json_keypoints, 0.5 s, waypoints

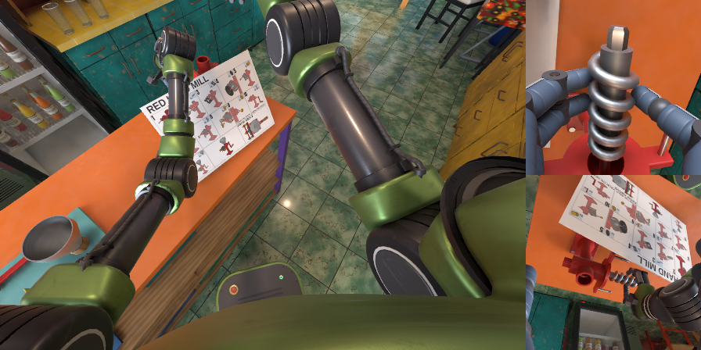R 773 -118 459, -10 11 -99, -94 32 13, 126, tips 0 -75 146, 12 74 147, -12 74 147. L 790 145 174, 18 12 -98, 74 64 22, 31, tips 0 23 144, 12 -25 146, -12 -25 146. Base. Camera 103 -15 673, 49 -12 -87, -23 -97 0
{"right": {"points": [785.2, -131.5, 577.8, 841.7, -141.7, 449.5, 704.5, -95.2, 468.6], "thumb": [0.0, -74.9, 145.6], "index": [11.5, 73.6, 146.7], "middle": [-11.5, 73.6, 146.7]}, "left": {"points": [768.0, 129.9, 290.7, 808.2, 160.6, 179.0, 770.8, 128.4, 168.1], "thumb": [0.0, 23.0, 144.0], "index": [11.5, -24.5, 145.6], "middle": [-11.5, -24.7, 145.9]}, "base": [0.0, 0.0, 0.000]}

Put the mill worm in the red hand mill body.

{"right": {"points": [784.9, -131.5, 577.9, 841.2, -141.7, 449.7, 704.0, -95.3, 468.9]}, "left": {"points": [775.1, 120.4, 292.8, 810.8, 146.0, 179.7, 784.7, 123.4, 171.9], "thumb": [0.0, -16.7, 122.5], "index": [11.5, 13.6, 126.1], "middle": [-11.5, 14.7, 125.2]}, "base": [-0.1, 0.0, 0.000]}
